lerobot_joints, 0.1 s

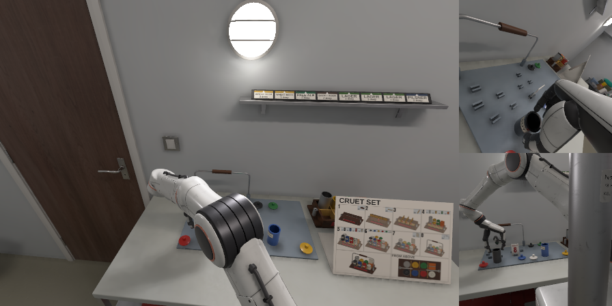R joints -42 45 70 -63 97 90, 622 334 96, -3 2 -100, 37 -93 -3, 37, tips 21 26 177, 21 107 178, 9 62 105, -14 57 94, -30 55 84. Torso joints 572. Base. Camera 33 166 784, 87 7 -49, 8 -100 0
{"j1.pos": -41.7, "j2.pos": 45.3, "j3.pos": 70.1, "j4.pos": -62.7, "j5.pos": 96.8, "j6.pos": 90.5, "grip.pos": 27, "thumb_x.pos": 21.3, "thumb_y.pos": 26.1, "thumb_z.pos": 176.7, "index_x.pos": 21.0, "index_y.pos": 106.9, "index_z.pos": 178.1, "middle_x.pos": 9.2, "middle_y.pos": 61.7, "middle_z.pos": 104.8, "ring_x.pos": -14.0, "ring_y.pos": 57.4, "ring_z.pos": 93.7, "little_x.pos": -30.1, "little_y.pos": 55.3, "little_z.pos": 84.3, "t1.pos": 571.9, "forward.pos": 0.0, "left.pos": 0.0, "turn_left.pos": 0.0}

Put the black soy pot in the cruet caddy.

{"j1.pos": -41.7, "j2.pos": 45.4, "j3.pos": 70.2, "j4.pos": -62.5, "j5.pos": 96.4, "j6.pos": 90.8, "grip.pos": 27, "thumb_x.pos": 21.2, "thumb_y.pos": 26.0, "thumb_z.pos": 176.7, "index_x.pos": 21.0, "index_y.pos": 106.8, "index_z.pos": 178.1, "middle_x.pos": 9.2, "middle_y.pos": 61.7, "middle_z.pos": 104.7, "ring_x.pos": -14.1, "ring_y.pos": 57.7, "ring_z.pos": 93.6, "little_x.pos": -29.8, "little_y.pos": 55.2, "little_z.pos": 84.3, "t1.pos": 571.9, "forward.pos": 0.0, "left.pos": 0.0, "turn_left.pos": 0.0}
